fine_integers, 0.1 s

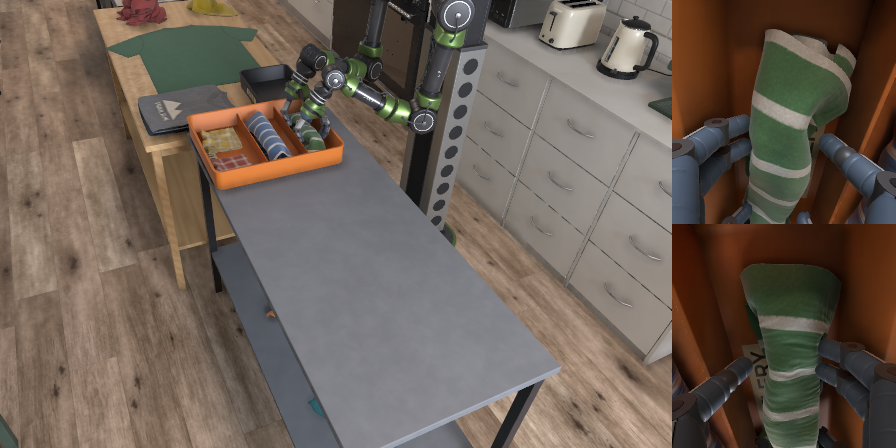R 480 -47 46, -5 9 -100, -100 -1 4, 56, tips 0 -37 146, 12 37 146, -12 35 147. L 477 75 47, -4 -9 -100, 100 3 -4, 59, tips 0 40 145, 12 -37 147, -12 -36 147. Base. Camera 1132 1608 1083, -34 -67 -65, -91 41 5
47984,-4665,4612,-22121,21847,1454,5622,0,-3695,14577,1152,3730,14634,-1151,3543,14679,47680,7468,4658,21550,22325,-1446,5929,0,4005,14492,1152,-3675,14652,-1151,-3592,14673,0,0,0

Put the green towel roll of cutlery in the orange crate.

47987,-4659,5702,-22066,21781,1312,6173,0,-3991,14577,1152,3979,14651,-1151,3895,14680,47743,7422,5707,21418,22372,-1352,7338,0,4759,14445,1151,-4734,14572,-1152,-3937,14673,-7,-21,0
